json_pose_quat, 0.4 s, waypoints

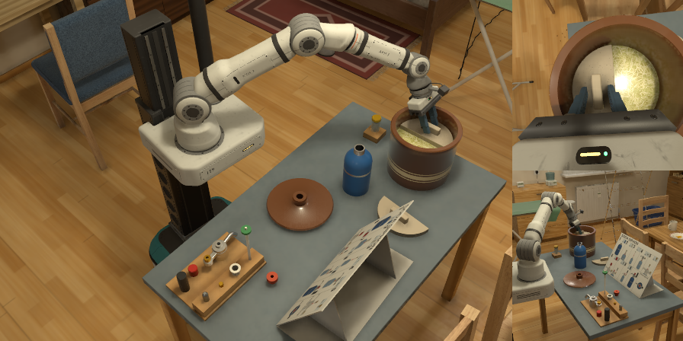R 527 595 174, 40 7 -91, 13 -99 -2, 38. Base. Camera 1260 -625 1467, -55 39 -74, 63 77 -6
{"arm": {"position": [0.527, 0.595, 0.174], "rotation": [0.021, -0.976, -0.062, -0.206], "gripper": 0.038}, "base": [0.000, 0.000, 0.000]}

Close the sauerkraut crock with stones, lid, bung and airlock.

{"arm": {"position": [0.506, 0.588, 0.229]}}
